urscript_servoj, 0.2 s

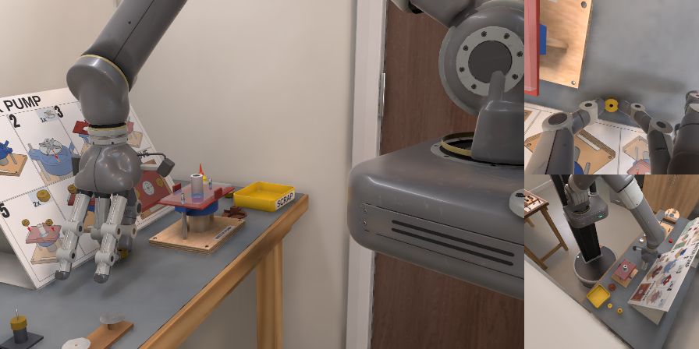R joints -5 45 21 100 -36 45 -97, 582 203 843, 0 0 -100, -57 82 0, 20, tips 0 -23 176, 30 121 160, 0 20 177, -30 121 160. Torso joints 768. Base. Camera -167 600 1192, 69 -67 -27, -70 -71 -1
servoj([-0.0864, 0.7843, 0.3720, 1.7528, -0.6314, 0.7928, -1.6955])
rq_move(222)
set_thumb([0.000, -0.023, 0.176])
set_index([0.030, 0.121, 0.160])
set_middle([0.000, 0.020, 0.177])
set_ring([-0.030, 0.121, 0.160])
set_torso([0.768])
set_base([0.000, 0.000, 0.0000])

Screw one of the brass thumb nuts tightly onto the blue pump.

servoj([-0.0855, 0.7837, 0.3730, 1.7527, -0.6308, 0.7940, -1.6971])
rq_move(248)
set_thumb([0.000, -0.015, 0.173])
set_index([0.030, 0.113, 0.166])
set_middle([0.000, 0.007, 0.173])
set_ring([-0.030, 0.113, 0.166])
set_base([0.000, 0.000, 0.0001])
